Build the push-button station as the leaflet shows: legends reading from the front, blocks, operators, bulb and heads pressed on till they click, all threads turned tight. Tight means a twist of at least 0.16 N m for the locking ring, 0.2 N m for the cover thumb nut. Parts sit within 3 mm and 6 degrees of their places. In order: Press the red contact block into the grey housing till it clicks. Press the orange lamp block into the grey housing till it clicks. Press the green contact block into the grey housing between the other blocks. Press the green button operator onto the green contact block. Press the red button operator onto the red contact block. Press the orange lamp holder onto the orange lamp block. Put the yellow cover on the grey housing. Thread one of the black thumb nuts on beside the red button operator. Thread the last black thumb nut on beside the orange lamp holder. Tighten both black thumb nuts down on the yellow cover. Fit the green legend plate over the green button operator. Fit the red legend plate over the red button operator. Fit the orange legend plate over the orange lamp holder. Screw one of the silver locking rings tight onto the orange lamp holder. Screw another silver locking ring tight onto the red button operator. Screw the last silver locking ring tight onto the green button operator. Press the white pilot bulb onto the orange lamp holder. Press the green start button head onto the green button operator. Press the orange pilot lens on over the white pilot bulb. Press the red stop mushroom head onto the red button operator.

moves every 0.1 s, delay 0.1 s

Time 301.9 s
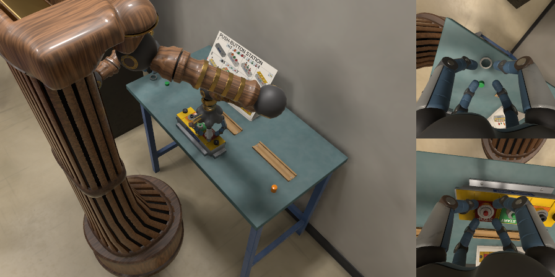C551 R507843536500600500494500600053t500464679i536500679m500536679r464500679e554714464 L428842653500600500458500591056t500538678i538500678m500462679r462500679e369792568

R498501499500490500500
R499500499
hold
hold
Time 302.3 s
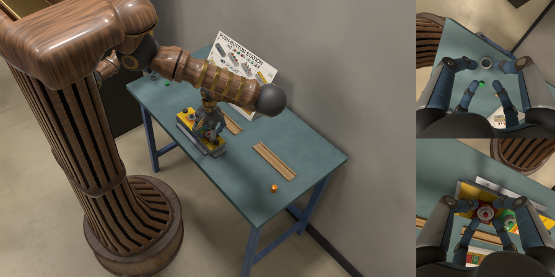C551 R507844536500600500473500596053t500464679i536500679m500536679r464500679e554714464 L427842653500600500458500591056t500538678i538500678m500462679r462500679e369792568

R498499501500501500500t500504500i494500500m500495500r505500500
R498499501500502500500
R498499500500502500500t500505500i494500500
R499499499500503500500t500504500i494500499m500495500r505500500
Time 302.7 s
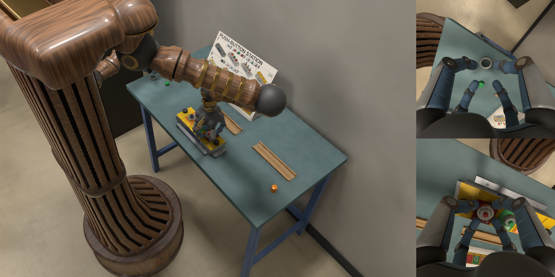C551 R507844536499600500474500597047t500467679i533500679m500533679r467500679e554715464 L428842653500600500458500591056t500538678i538500678m500462679r462500679e369792569

R499499500500509500500t500504500i494500500m500495500r505500500
R498499500500518500500t500504500i499500500m500495500r505500500
R498500500500531499500t500499500m500495500r505500500
R499500500500542499500t500502499i495501498m500497499r503500499
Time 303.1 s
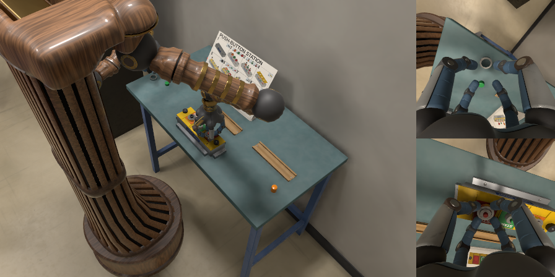C551 R507844536499600500490500599038t500471679i529499680m500529679r471500679e552718459 L428842653500600500458500591056t500538678i538500678m500462679r462500679e369792568

R498500500500547500500t500507496i486501494m500490495r510500495
R498500500500548500500t500513494i480501490m499484491r516499491
R498500500500548499500t500514494i479501490m500481490r519499490e466538474
R498499500500548499500t500513494
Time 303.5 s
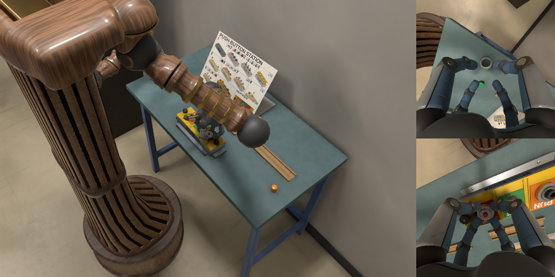C551 R507844536499600500556500583035t500472678i527499679m500527679r473500679e539735444 L428842653500600500458500591056t500538678i538500678m500462679r462500679e369792568

R498499501500548499500i480500490
R499499501500548499500
R498499501500548500500
R498499500500546500500e459532493
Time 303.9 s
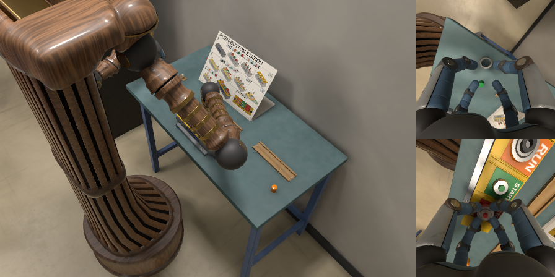C551 R507844536500600501597500523035t500472678i527500679m500527678r473500678e521751435 L428842653500600500458500591056t500538678i538500678m500462679r462500679e369792569

R498499501499536499500
R498499501499526499500
R499499501500521499500e485510500
R498499501500520499500e497502501
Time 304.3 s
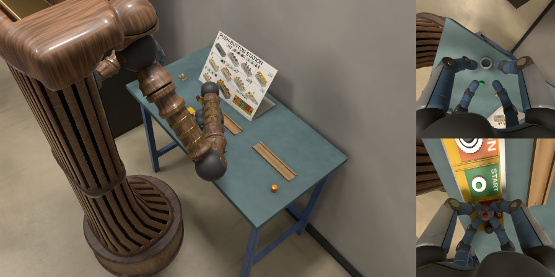C551 R507844536500600500594500466035t500473678i527500679m500527678r473500679e506763432 L428842653500600500458500591056t500538678i538500678m500462679r462500679e369793569

R498499500500521499500e502499501
R499499500500521500500e505498501
R499499501500521500500
R499499501500521500500e486510501
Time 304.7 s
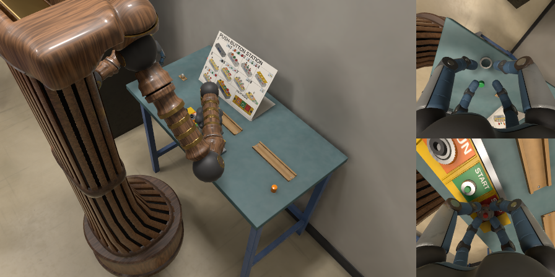C551 R507844536500600500578500438035t500472678i527498679m501527678r473501678e506763432 L428842653500600500458500591056t500538678i538500678m500462679r462500679e369793569

R498499500500521500500
R498499500500521500500m497482490r519496490e490506502
R498499501500522499500i481505490m495482490r519493490e498502502
R499499501500521499500
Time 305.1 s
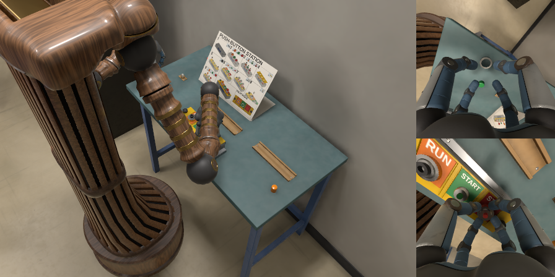C551 R507844536500600500555500416034t500473678i527495679m504527678r473505678e500766432 L427842653500600500458500591056t500538678i538500678m500462679r462500679e369792569

R499498501500515500500i481509491m492482491r519489490
R498498501500510500500
R498499501500508500500i482510491m491483491r519487489
R498499500500508500500
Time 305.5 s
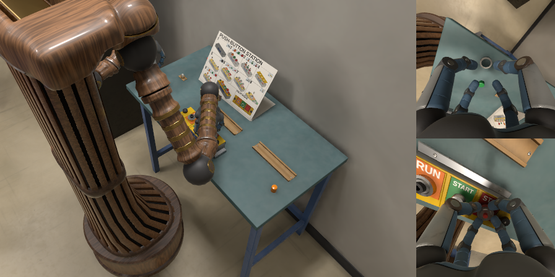C551 R507844536500600500534500406034t500473678i526495678m504526678r473503678e496768432 L428842653500600500458500591056t500538678i538500678m500462679r462500679e369792569

R499499500500498500500i482511491m490482491r519490490
hold
hold
hold
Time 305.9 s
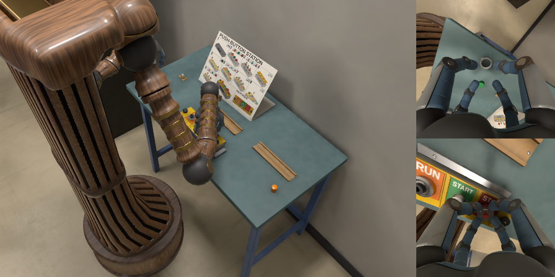C551 R507844536500600500534500406034t500473678i526498678m502527678r473501678e496769432 L427842653500600500458500591056t500538678i538500678m500462679r462500679e369792569

Rm491482491r519491490
L499502500
L499511500
Rm490482491 L499520500
L499525501
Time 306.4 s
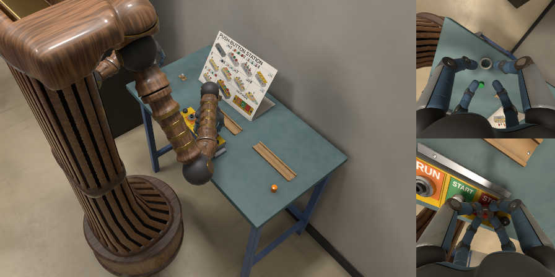C551 R507844536500600500534500406034t500473678i526499678m502527678r473500678e496769432 L428844653500600500458500591056t500538678i538500678m500462679r462500679e369792568

L498527501
L498523500
L499517500
L499513500
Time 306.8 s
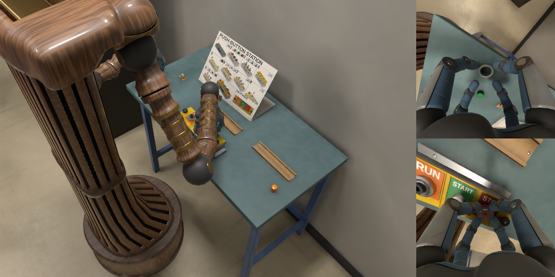C551 R507844536500600500534500406034t500473678i526499678m500527678r473500678e496769432 L428855653500600500458500591056t500538678i538500678m500462679r462500679e369792568

L499509500
L499504500
hold
hold
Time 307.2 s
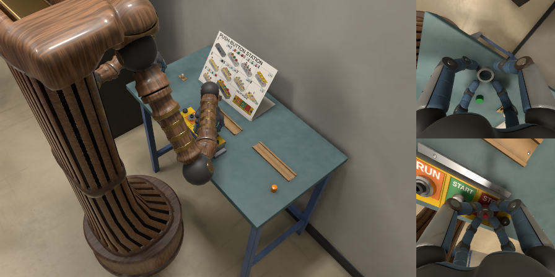C551 R507844536500600500534500406034t500473678i526499678m500527678r473500678e496769432 L428859653500600500458500591055t500538678i538500678m500463678r462500678e369792567

R498499500500503500500t500508496i488504494m496487494r514496493 L498501500500501500500t500498500i498500500m500502500r502500500
Rt500502499i496502498m498496498r504498498 Lt500496500i496500500m500504500r504500500
Rt500499500i501500500m500501500r499500500
R499498501500501499500t500499500m499501500r499499500 L499501499500499500500t500496500i496500500m500504500r504500500
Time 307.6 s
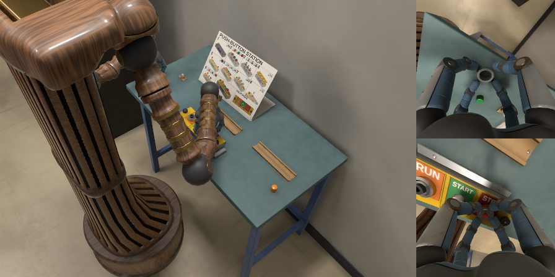C551 R507844536500600500533500406035t500472678i527498679m500527678r472501679e496769432 L428859653500600500459500591051t500535678i536500678m500465678r465500678e369792567

R499493500500500499500t500498500i502501500m499502500r498499500 L499501499500500500500t500496500i496500500m500504500r504500500
R500487498500500500500t500498500i502500500r498499500 Lr504500501
R509483491t500493500i508500500m500506500r494500500 Lt500496501i496500501m500504501r504500501
R519483482i507501500m500506500 Lt500496500i496500500m500504500r504500500
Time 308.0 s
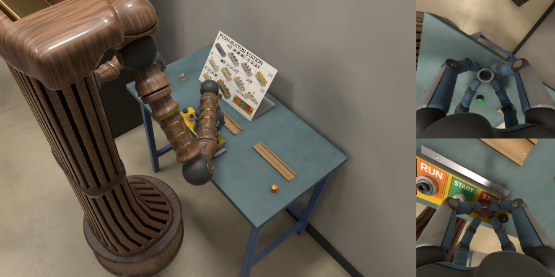C551 R508840535500600500533500406040t500470678i529499679m499530679r469500679e496768432 L428859653500600500459500591042t500531678i532500678m500469678r469500679e368792567

R529489471i506501500m500506500 Lt500496500i496500500m500504500r505500500
R538496463r498500500 L499501499t500499500i495500500m500501500r506500500
R543501459r499500500e503477472 L499495499t500498499i498500499m500502499r502500499
R543503459r499500500e503477474 L499488499500498500500t500494497i492500496m500508496r507500496
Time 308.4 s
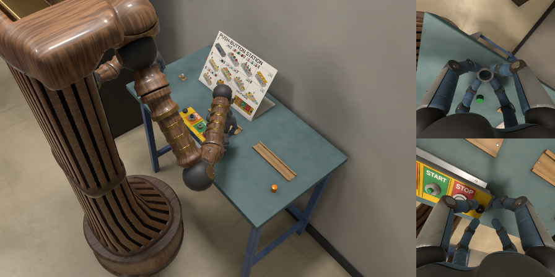C551 R523837521500600500533500405052t500464678i536500679m499536679r465500679e497761422 L428859653500600500459500591039t500529679i529500680m500470679r472500680e369792567

R542502460e502479477 L499477500500491500500t500490495i487500493m500514493r512500493
R542502460t500499501e501480480 L500468498500484500500t500490495i485500493m500515493r514500493
R542502459e501481483 L506464488499476500500
R542502459e502483486 L514466477499469500500
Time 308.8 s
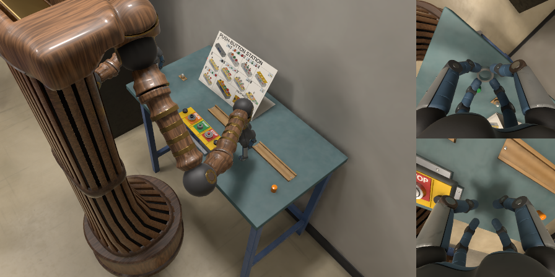C551 R543838503500600500533500405053t500464679i536500679m499536679r464500679e498752412 L428848652500600501443500582035t500527678i528500678m500472678r473500678e369792567

R541503460e504485488 L520476468500465500500e504500491
R540503461e505486491 L523487463499464500500e504500487
R539502463e506488493 L523494462499463500500
R537501465e507489495 L522497464499464500500
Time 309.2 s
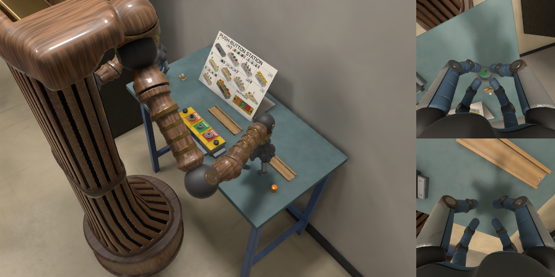C551 R562840486500600500533500405053t500463679i536500679m499536679r464500679e500745406 L438839637500600501409500541035t500527678i528500678m500472678r473500678e370792563

R532501469e514481495 L521499465499464500500
R529501472e518475495 L521499466499463500500
R524501477e513483498 L521500467500462499500
R516500483e506493499 L520500467500462499500
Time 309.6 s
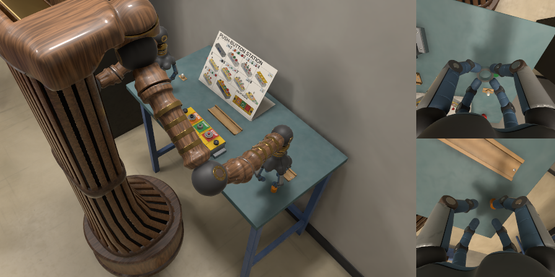C551 R577841472500600500533500405053t500463679i536500679m499536679r464500679e506736404 L448838622499600501401499485035t500527678i528500678m500472678r473500678e370792558

R510499489 L519499467499462499500
R504499494 L519498468499463499500
L519499469500464499500
L519499469500464499500
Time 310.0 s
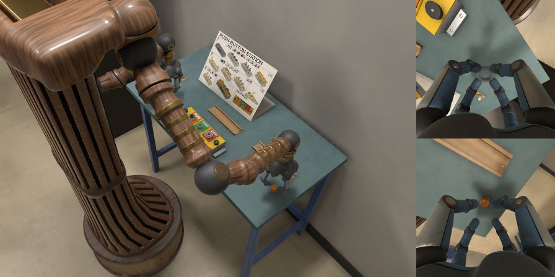C551 R581842468500600500533500405053t500463679i536500679m499536679r464500679e507734404 L458838607499600501426500433035t500527678i528500678m500472678r473500678e371791555

L518499469499464499500e507499496
L518499469499464499500e509499496
L519499469500463499500i486499494m499513494r513502494e509499498
L520499468500463499500e509499499
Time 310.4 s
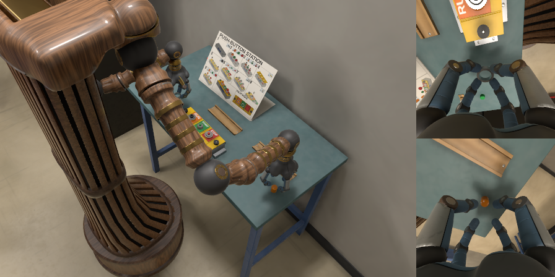C551 R581842468500600500533500405053t500463679i536500679m499536679r464500679e507734404 L467838593499600500474500404035t500527678i528500678m500472678r473500678e374791553

L520498467499464499500e512498494
L520499466499464499500e516495482
L521499464500462499500e521489463
R499499500 L524498461500461499500
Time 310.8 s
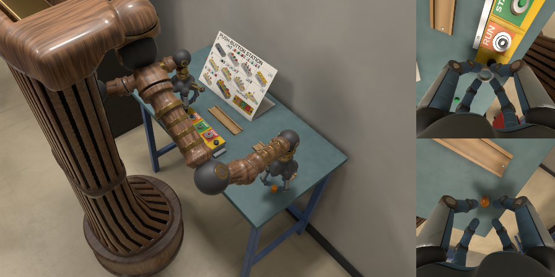C551 R581842468500600500533500405053t500463679i536500679m499536679r464500679e507734404 L477838579499600500530500405035t500527678i528500678m500472678r473500678e379790550

L526497458501462499500
L527498457501463499500
L525498460501467499500e523474455
L521498466501474499500e518478467
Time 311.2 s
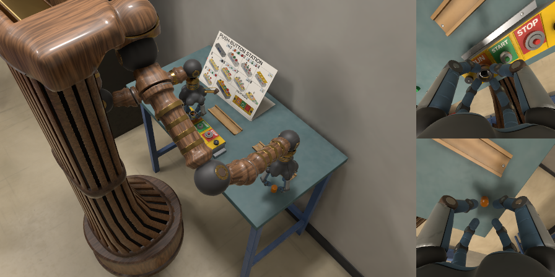C551 R581842468500600500533500405053t500463679i536500679m499536679r464500679e507734404 L489837560499600499578501437035t500527678i528500678m500472678r473500678e392780526

L515498474500481498500e512485479
R498498501 L510498482500488498500e507493491
L505499489501494499500e504496496
Le503497497
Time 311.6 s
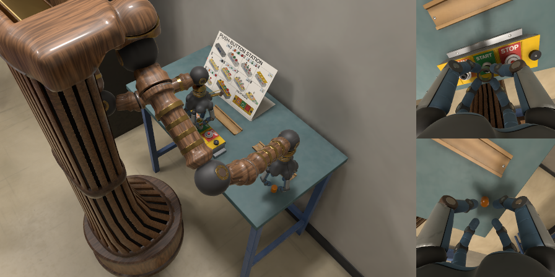C551 R581842468500600500533500405053t500463679i536500679m499536679r464500679e507734404 L496837550500600500591500459035t500527678i528500678m500472678r473501678e397773516

hold
hold
hold
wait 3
L498501500499499500500i486500493m501513495r513500494
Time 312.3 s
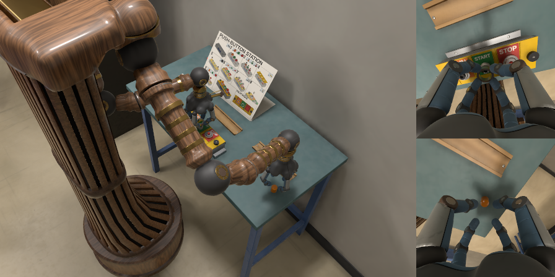C551 R581842468500600500533500405053t500463679i536500679m499536679r464500679e507734404 L496837549500600500592500460035t500527678i528500678m500472678r473500678e397773515

L499503500
L499504500
L499504500
L498504501
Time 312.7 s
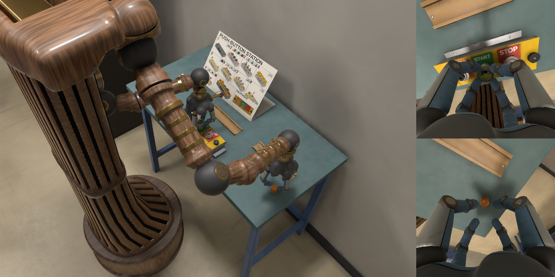C551 R581842468500600500533500405053t500463679i536500679m499536679r464500679e507734404 L496838549500600499592500461035t500527678i528500678m500472679r473500678e398773515

L498504501
L499505500
L499505500
L498504500
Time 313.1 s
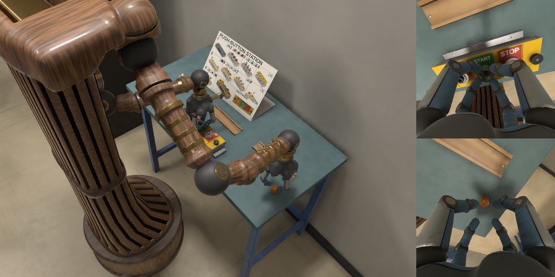C551 R581842468500600500533500405053t500463679i536500679m499536679r464500679e507734404 L497841549500600499592500461035t500527678i528500678m500472679r473500678e398773516

L498504500
L498505500
L498505500
L498503500e501502503
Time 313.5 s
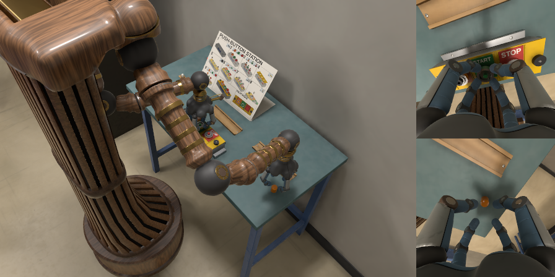C551 R581842468500600500533500405053t500463679i536500679m499536679r464500679e507734404 L496843549500600499592500461035t500527678i528500678m500472679r473500678e397773516

hold
hold
hold
L499500501500510500500
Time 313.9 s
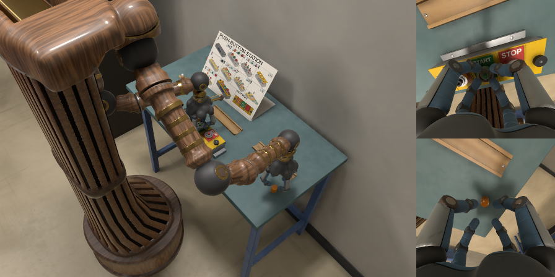C551 R581842468500600500533500405053t500463679i536500679m499536679r464500679e507734404 L496844549500600499592500461035t500527678i528500678m500472678r473500678e397774517

L499500501500522500500i486498493m499513494r513501494
L499500500500535499500e496513522
L499500500500547499500
L498500501499552500500e497514531
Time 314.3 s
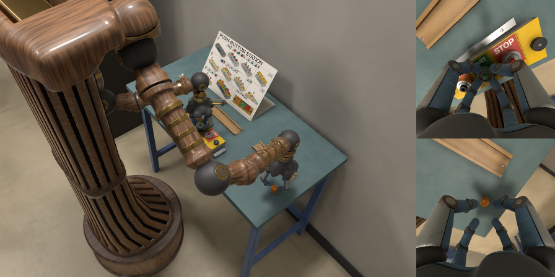C551 R581842468500600500533500405053t500463679i536500679m499536679r464500679e507734404 L496844549500600500568500427035t500527678i528499678m499472678r473501678e396777523

L499500501499552500500i487501493m502514493
L499501500499552500500e499510526
L499500500499553500500
L499500500499553500500e500507521
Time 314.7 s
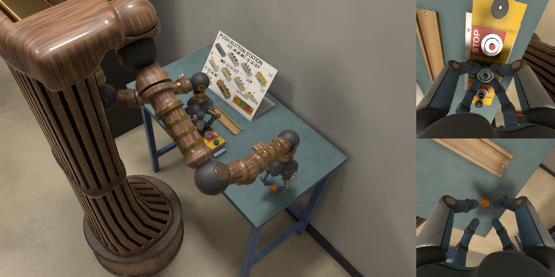C551 R581842468500600500533500405053t500463679i536500679m499536679r464500679e507734404 L496844549499600500494500400035t500527678i527500678m499473678r473501678e394783535

L499500500499552499500
L499500500499551499500
L499500500500551500500e502503513
L499500500500550500500
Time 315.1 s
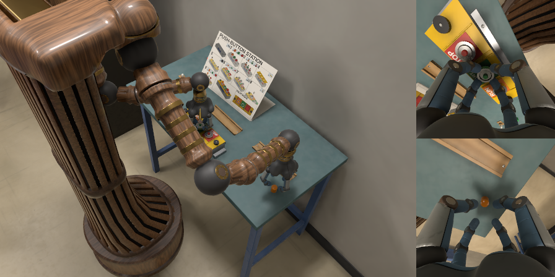C551 R581842468500600500533500405053t500463679i536500679m499536679r464500679e507734404 L496844549499600500424500435035t500527678i528500678m500473678r473501678e393786544

L499500500499549500500
L499500500499549500500e502501510
L499500500500550500500
L499500500500549499500
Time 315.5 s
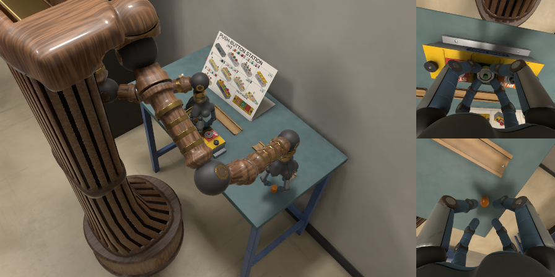C551 R581842468500600500533500405053t500463679i536500679m499536679r464500679e507734404 L496844549499600501400499506035t500527678i528500678m500473678r473501678e393787549

L499500500499548500500
L499500500500547500500i487499495m501512495r513499494e503501507
L499500500500547500500
L498500500500546500500
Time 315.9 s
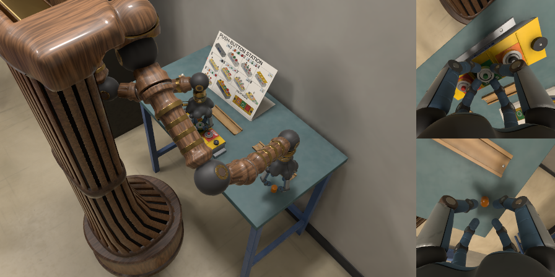C551 R581842468500600500533500405053t500463679i536500679m499536679r464500679e507734404 L496844549500600501431499572035t500527678i528500678m500473678r473500678e393788553

L498500500499544500500
L498500500499543500500
L498500500500542499500
L498500500500541499500
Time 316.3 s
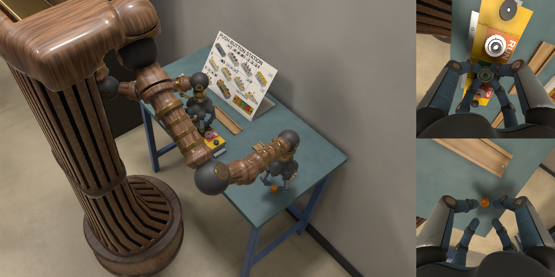C551 R581842468500600500533500405053t500463679i536500679m499536679r464500679e507734404 L496844549500600500493500600035t500527678i528500678m500472678r473500678e393788554

L498500500500541500500e502498495
L499500500500542500500
L499500500500542500500
L498500500501541499500
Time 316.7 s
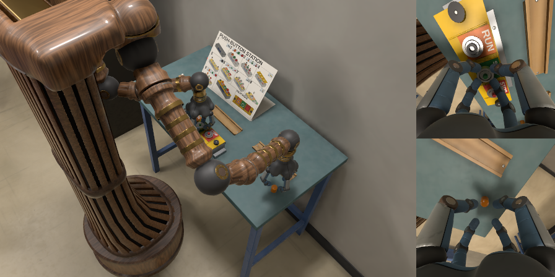C551 R581842468500600500533500405053t500463679i536500679m499536679r464500679e507734404 L496844549500600499554500584035t500527678i528500678m500472678r473500678e393788554

L498500500500541499500
L498500500500539500500
L498500500500533500500e502499492
L498500500500524500500
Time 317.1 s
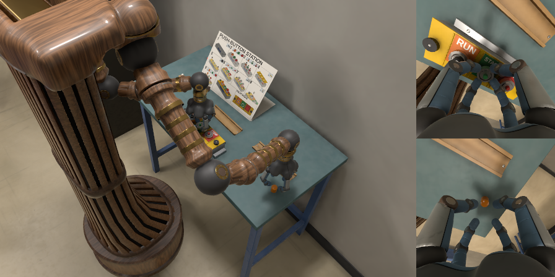C551 R581842468500600500533500405053t500463679i536500679m499536679r464500679e507734404 L496844549500600500593500537035t500527678i528500678m500472678r473500678e393788555

L498500500500512500500
hold
hold
Rt500502500i498500500m501499500r502500500 L499500500500499499500t500492497i488500495m500511495r511501495e501498494
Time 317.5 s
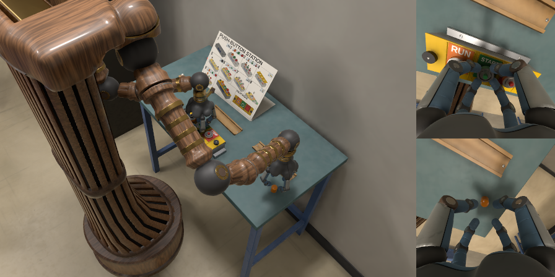C551 R581842468500600500533500405053t500463679i536500679m499536679r464500679e507734404 L496844549500600499598500522035t500527678i528500678m500472678r473500678e393788553

Rt500502499i498500499m501498499r502500499 L499500500500498499500t500497499i495500498m500505498r505500498e501498492
Rt500506498i493500498m500493498r507500498 L498498500500497500500t500501500i501500500m500499500r499500500e502498492
Rt500501500i500501500m500500501r500501500 L499497500500496500500t500501500e503498492
Rt500503499i495500499m500496499r504500499 L499495501500490500500t500501500i502499500m500498500r498500500
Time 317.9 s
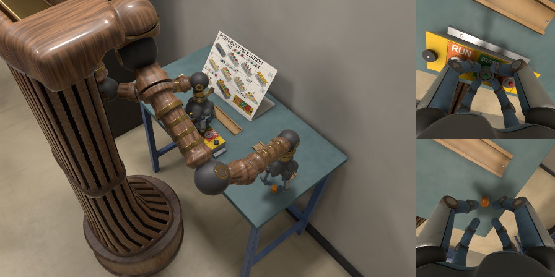C551 R581842468500600500533500405046t500467678i532500678m500533678r468500678e507734404 L496844549500600499597500524038t500529679i529501679m500471679r472500679e392788551

Rt500500501i501500501m500501501r499500501 L498492500500482500500t500502500i502500500m500498500r498500500
Rt500502499i497500499m500497499r503500499 L498494500500469500500t500505500i504500500m500496500r495500500
Rt500499501i502500501m500501501r499500501 L499498500500458500500t500506500i505500500m500494500r494500500
L499499500500453500500t500505500i505500500r495500500e503497489
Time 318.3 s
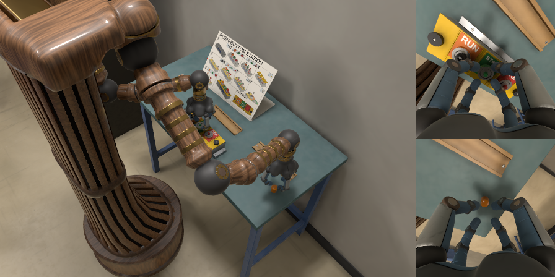C551 R581842468500600500533500405044t500468678i531500678m500532678r469500678e507734404 L496842550500600499581500558044t500532679i532500679m500468679r469500679e392787548

Rm500501501 L499499499500452500500r496500500
L498500500501451500500
L498500500501450500500e503494482
L498499500500449500500
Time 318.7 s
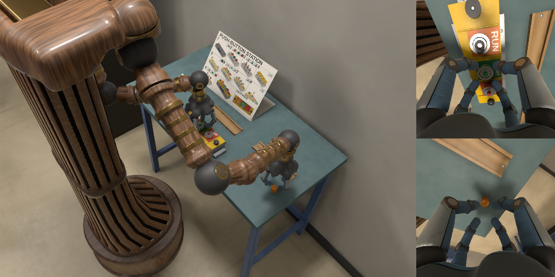C551 R581842468500600500533500405046t500467679i533500679m500533679r468500679e507734404 L496842549501600500519500598052t500536679i536500679m500464679r464500679e392786543

L499499500500448500500
L499499499500447500500e506490474
L498499499500447500500
L498499500500447500500
